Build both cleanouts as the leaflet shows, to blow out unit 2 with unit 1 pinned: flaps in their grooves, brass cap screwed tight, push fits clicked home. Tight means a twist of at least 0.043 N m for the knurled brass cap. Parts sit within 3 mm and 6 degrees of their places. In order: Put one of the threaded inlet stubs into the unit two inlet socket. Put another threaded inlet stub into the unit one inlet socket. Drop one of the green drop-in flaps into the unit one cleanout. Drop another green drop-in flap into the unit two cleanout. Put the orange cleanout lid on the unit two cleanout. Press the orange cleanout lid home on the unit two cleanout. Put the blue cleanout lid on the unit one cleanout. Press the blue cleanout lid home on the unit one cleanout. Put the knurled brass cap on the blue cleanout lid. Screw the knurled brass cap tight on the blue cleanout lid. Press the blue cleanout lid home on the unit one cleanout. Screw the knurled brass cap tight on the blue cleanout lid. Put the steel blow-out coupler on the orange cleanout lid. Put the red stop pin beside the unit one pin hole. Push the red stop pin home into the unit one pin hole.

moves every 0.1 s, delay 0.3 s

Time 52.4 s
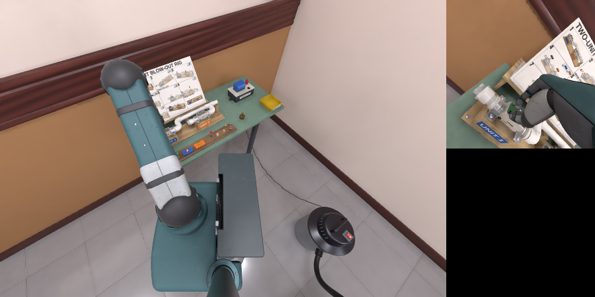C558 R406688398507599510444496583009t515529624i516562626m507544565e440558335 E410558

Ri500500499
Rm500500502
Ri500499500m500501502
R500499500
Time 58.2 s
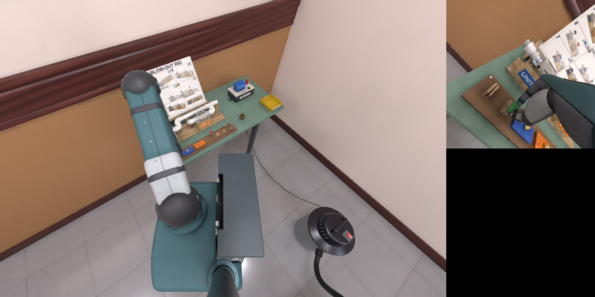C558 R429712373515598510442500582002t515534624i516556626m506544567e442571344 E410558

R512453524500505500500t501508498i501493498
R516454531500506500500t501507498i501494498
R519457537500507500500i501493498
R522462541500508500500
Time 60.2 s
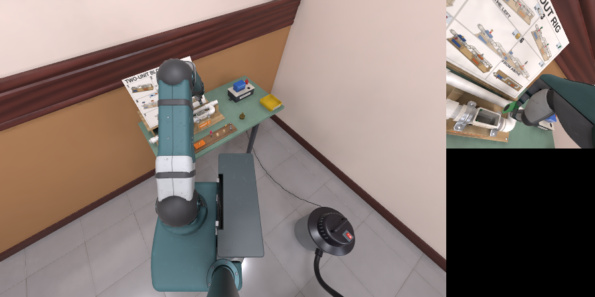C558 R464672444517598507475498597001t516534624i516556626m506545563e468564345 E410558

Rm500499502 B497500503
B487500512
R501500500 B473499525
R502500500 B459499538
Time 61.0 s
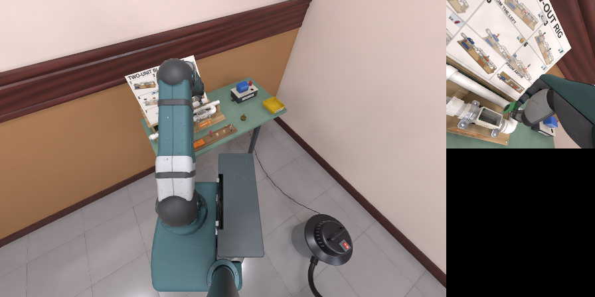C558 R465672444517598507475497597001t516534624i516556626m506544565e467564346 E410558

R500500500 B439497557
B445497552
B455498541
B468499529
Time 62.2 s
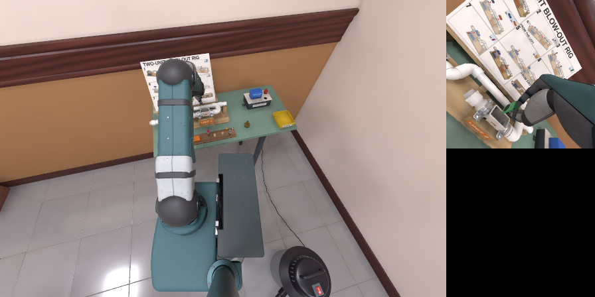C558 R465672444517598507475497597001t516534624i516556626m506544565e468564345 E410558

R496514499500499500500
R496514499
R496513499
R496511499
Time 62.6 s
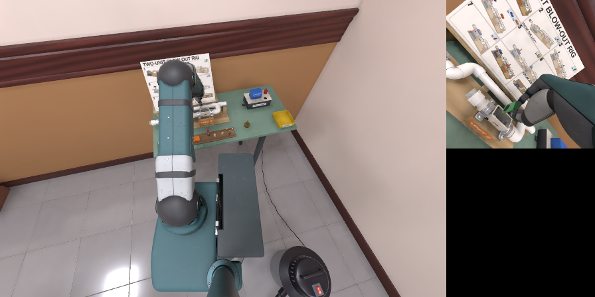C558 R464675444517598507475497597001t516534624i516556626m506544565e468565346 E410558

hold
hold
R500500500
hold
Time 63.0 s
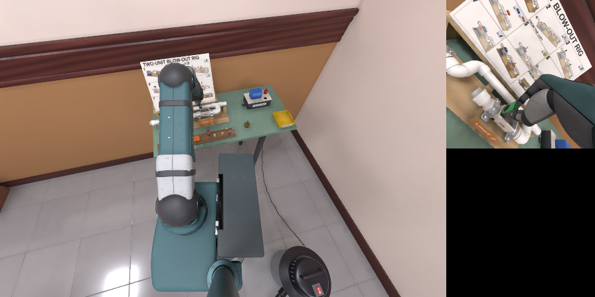C558 R462680443516598507474497597001t516534624i516556626m506544565e467568348 E410558

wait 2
R502501500
R503502501501500499500
R504504502
R503506502
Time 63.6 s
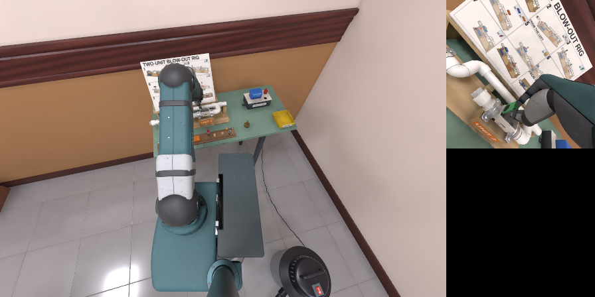C558 R462680443516598508474497597001t516534624i516556626m506544565e467568348 E410558

R501507501
R499507500501499500500
R499507499
R499506499500500500500
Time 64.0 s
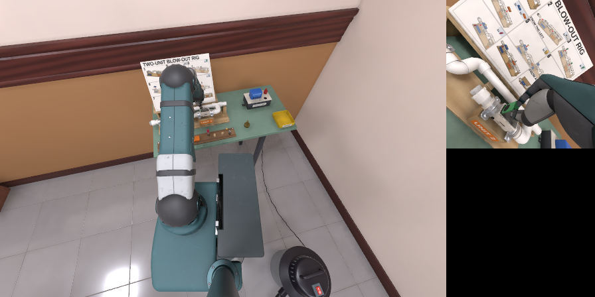C558 R464682444517598508474496596001t516534624i516556626m506544565e468570349 E410558

hold
R500501500
hold
hold
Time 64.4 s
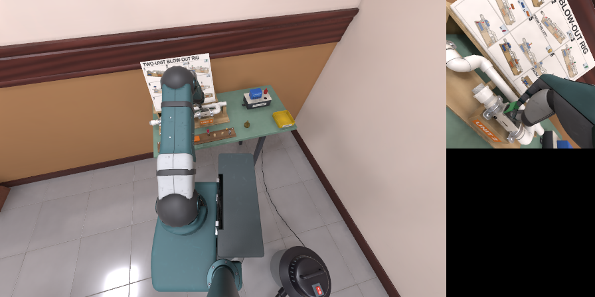C558 R463685444517598509474496596001t516534624i516556626m506544565e468572350 E410558

R500502500
R500505500
R500507500
R500507500
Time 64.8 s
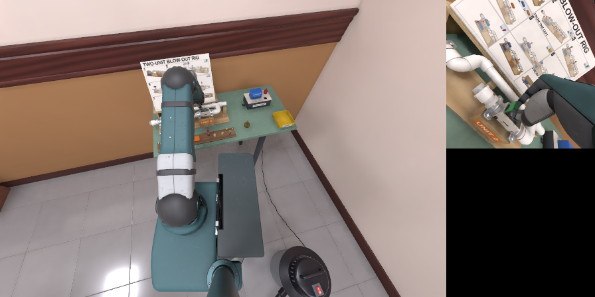C558 R463685444517598509474496596001t516534624i516556626m506544565e468572350 E410558

hold
hold
R500500499
hold
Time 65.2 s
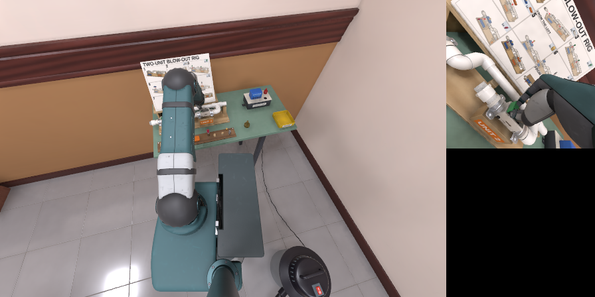C558 R463688444517598509474496596001t516534624i516556626m506544565e468574351 E410558

Rt500505499i501495499
Rt500502500i500498500
Rt500499500i500501500
Rt500496500i500503499
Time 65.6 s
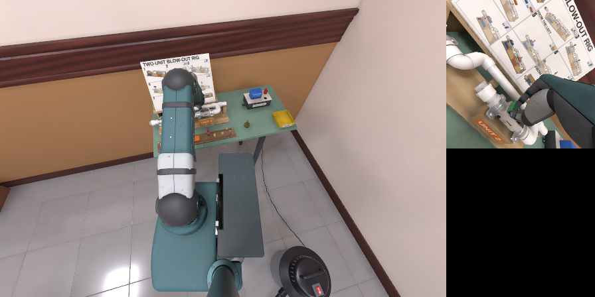C558 R463688444517598509474496596001t516534624i516556626m506544565e468574351 E410558

Rt500495500i499505499
Ri499504500
Rt500499500i499505500m500500502
Rm500498504
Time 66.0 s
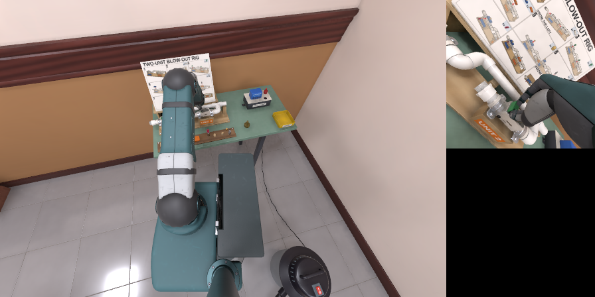C558 R463688444517598509474496596005t516531624i516559625m506544565e468574351 E410558

Rm500498504
Rm500498504
Rm500500502
Rt499500500m500500502
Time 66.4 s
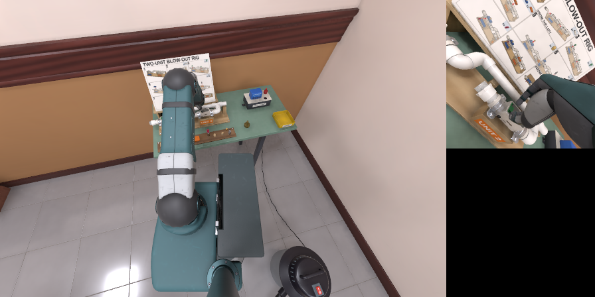C558 R463688444517598509474496596009t516529624i515564625m506543568e468574351 E410558

Rm500500502
R500499500m500500502
R500492500m500501502
R500485500
R500481500
R500481500m500501501
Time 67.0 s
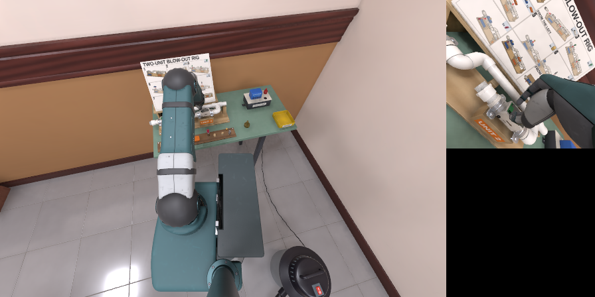C558 R463688444517598509474496596009t515529624i515565625m506542572e468574351 E410558

R500488500
hold
hold
hold
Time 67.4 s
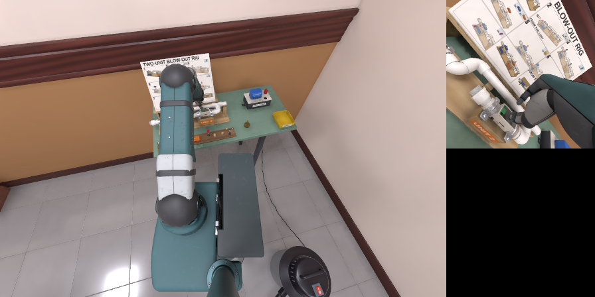C558 R463680444517598509474496596010t515529624i515565625m506543573e468569348 E410558

R496500488500500501500t500488500i500512500
R491500474499500502500t500486500i500514500
R487500460499501502500
R484504450498501503500
R483513447498501504500
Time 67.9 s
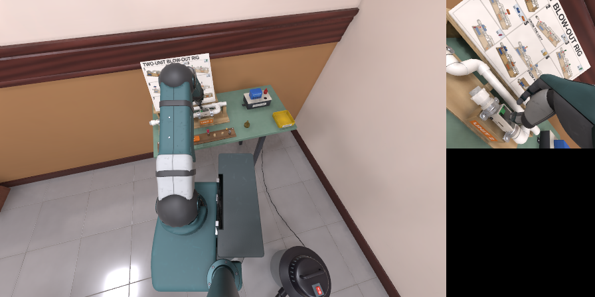C558 R463680442517598509474496596013t515527624i515567625m506543574e467567347 E410558

R483524449498500503500
R486537457498500503500
R489545466
R491545476499500502500
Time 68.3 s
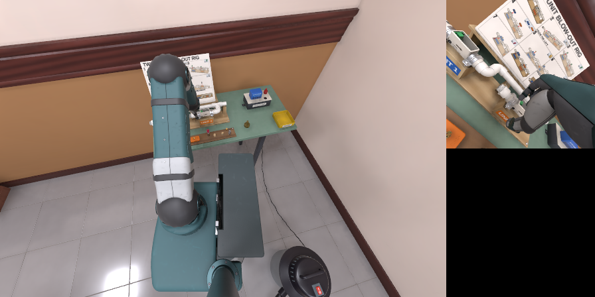C558 R457682424513599507475496597030t515516624i515579625m506543574e465559342 E410558

R493539483499500501500
R496528488499500501500
R497519492
R498510496
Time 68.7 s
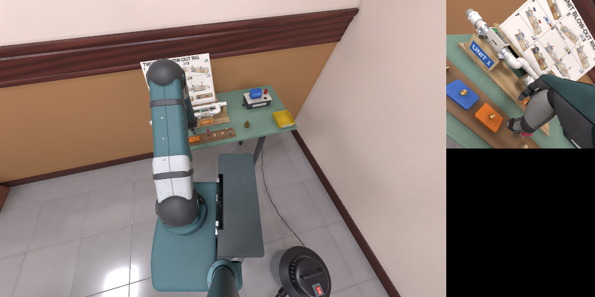C558 R452699408510599506475497597031t515515624i515579625m506543574e462565346 E410558

hold
hold
hold
hold
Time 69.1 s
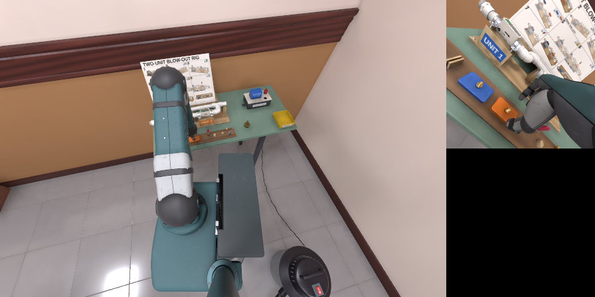C558 R451708405509600505475498597031t515515624i515579625m506543574e460572349 E410558

R499506501
R499512501
R499518501
R500521501
R500519501
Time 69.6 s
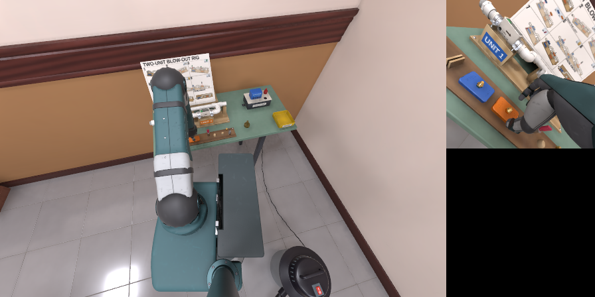C558 R450709405509600505475498597031t515515624i515579625m506543574e460572350 E410558

R501515501
R501508501
hold
hold
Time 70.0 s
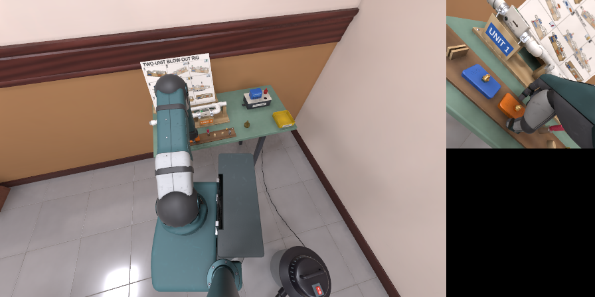C558 R450717405509600504475498597031t515515624i515579625m506543574e460579352 E410558

Rt500505500i500495500
R500501499
Ri500495500
Rt500505500i500495500
Ri500495500
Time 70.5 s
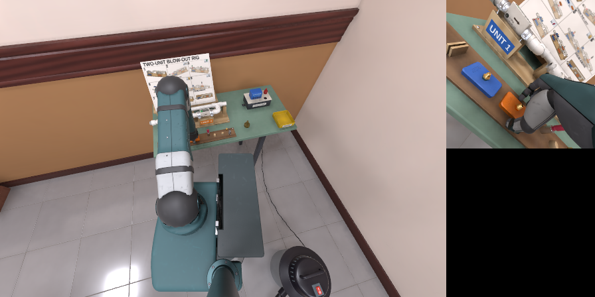C558 R451718406509600504475498597030t515515624i515578625m506543574e460581353 E410558

Rt500505500i500495500
Ri500495500
Rt500503499i500497499
Rt501509499i501492498m500500498
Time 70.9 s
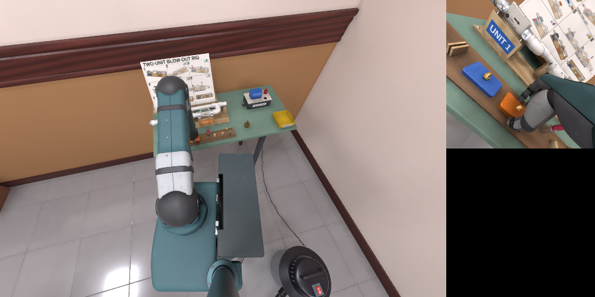C558 R451718406509600504475498597024t515518624i515571626m506543574e460581353 E410558

Rt501515497i502487496m500500497
Rt502516497i502487497m500500497
Rt502516497m500500497
Rm500500497
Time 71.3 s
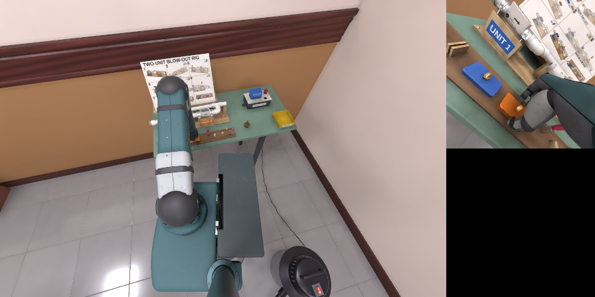C558 R451718406509600504475498597022t515519624i515568625m506543573e460581353 E410558

Ri501487497m500500497
Rm500500497
R500499500
R500490501m500500497
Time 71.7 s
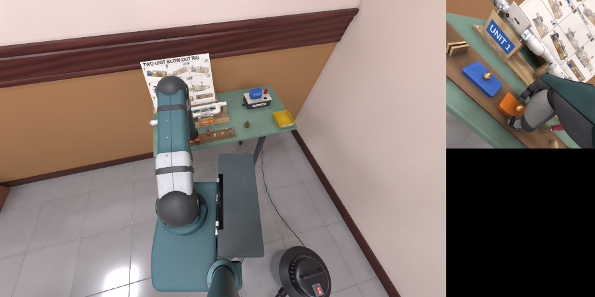C558 R451718406509600504475498597021t515520624i516568625m507543569e460581353 E410558

R500477502
R502462505
R504452510500501500500t501515497m500501498
R508449517500502500500
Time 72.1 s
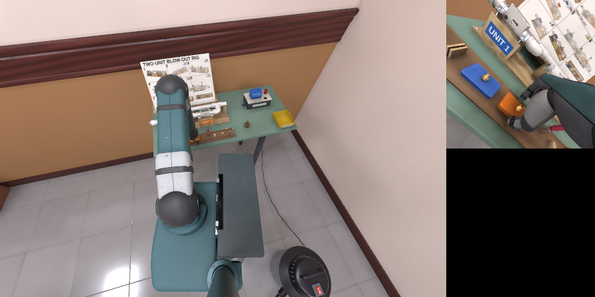C558 R451716405509600504475498597021t515520624i515569625m507543566e460580352 E410558

R511450523500503500500
R515455531500503500500
R518462538500504500500
R521472544500504500500
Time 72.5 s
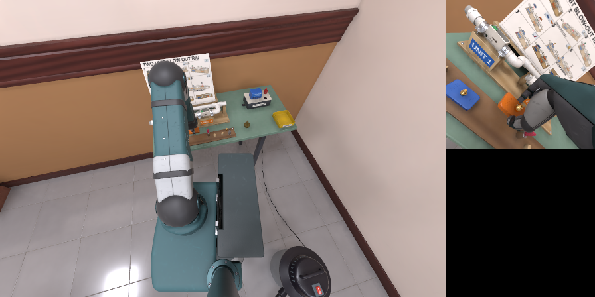C558 R453696411509599505477497597021t515520624i515569625m507544563e462566346 E410558

R523480548500504500500
R524488549500504500500
R523492547500504500500
R519494539500503500500
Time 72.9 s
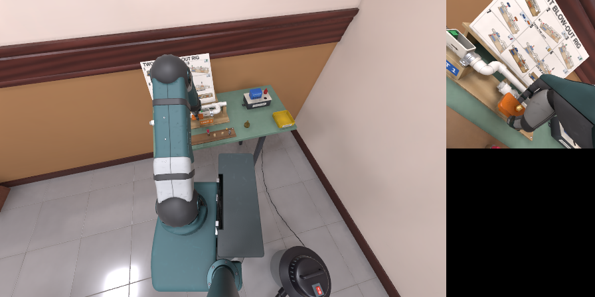C558 R460682427509599504483498598021t515520624i515569625m507544563e466560343 E410558

R515496529501502500500
R509498516
hold
hold
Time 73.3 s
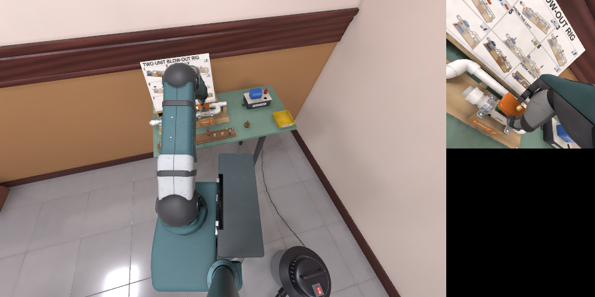C558 R468679445510599503488499599021t515520624i515569625m507544563e470568348 E410558

Rt500514497m500501499
B499500501
R500499500500500500500 B490500509
B475499523
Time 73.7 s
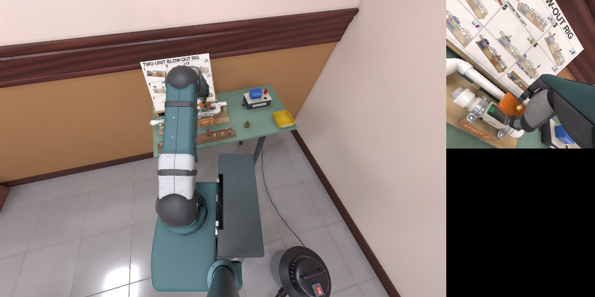C558 R470679448510599504488498599021t515520624i515569625m507544563e471571349 E410558

R501499499 B460499537
B454498541
R500500500 B458499538
B471499527
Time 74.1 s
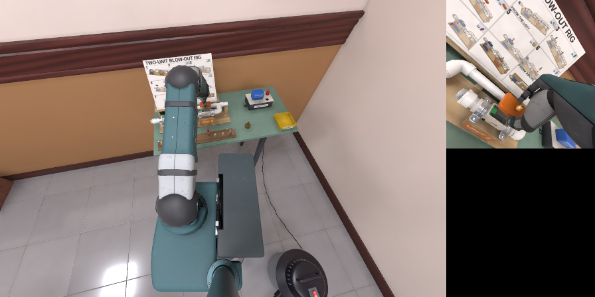C558 R471678448510599504488498599022t515520624i515569625m507545562e471571350 E410558

R498501500
R499500500
hold
hold
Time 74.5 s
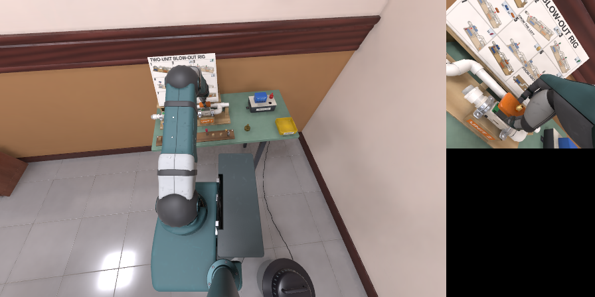C558 R469678448510599504488498599022t515520624i515569625m507545562e470571349 E410558

hold
hold
hold
R499507500
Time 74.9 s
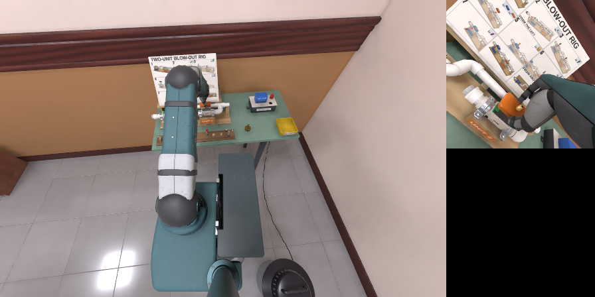C558 R470678448510599504488498599022t515520624i515569625m507545562e471571349 E410558

R500513500
R499516499
R499514500
R499509499
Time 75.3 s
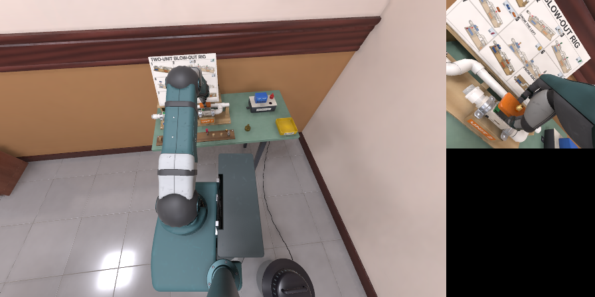C558 R470680448510599504488498599022t515520624i515569625m507545562e471571350 E410558

R500503500
hold
hold
hold
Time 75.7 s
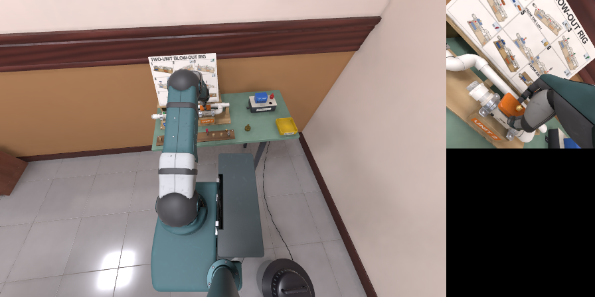C558 R470685448510599504488498599022t515520624i515569625m507545562e471575351 E410558

R501503500500501500500
R503505500
R503508500
R502509499501501500500
R501509499
R501507500
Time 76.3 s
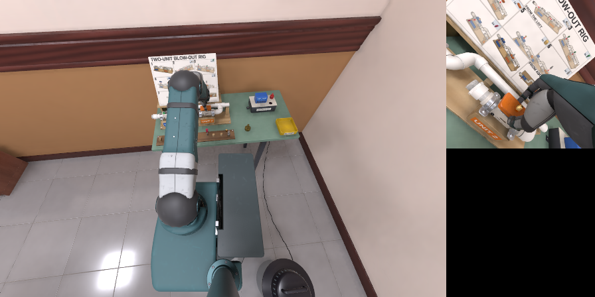C558 R470686448510599504489497599022t515520624i515569625m507545562e471576352 E410558

R500504500500500500500
R500501500
hold
Ri502485496
